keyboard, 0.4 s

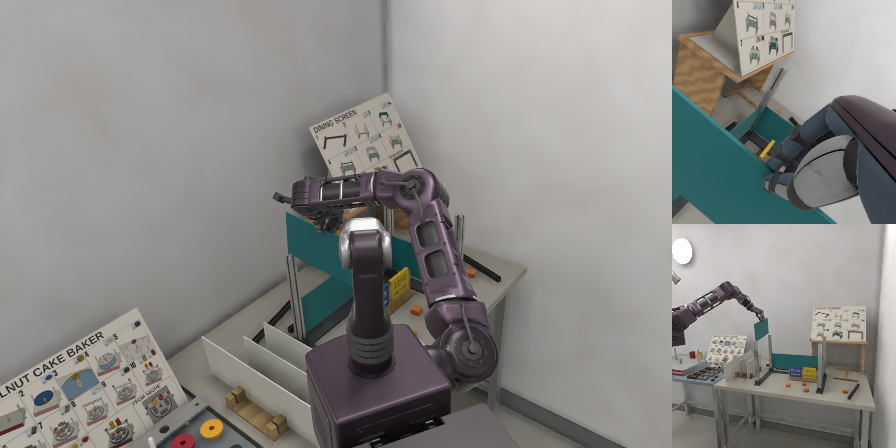R -83 699 1206, -13 96 24, 53 -13 84, 0, tips 13 34 104, 18 45 105, 3 44 105, -10 43 102, -22 41 91. Base. Camera 1157, -3 50 87, 100 7 0

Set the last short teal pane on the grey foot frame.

> d7 w2
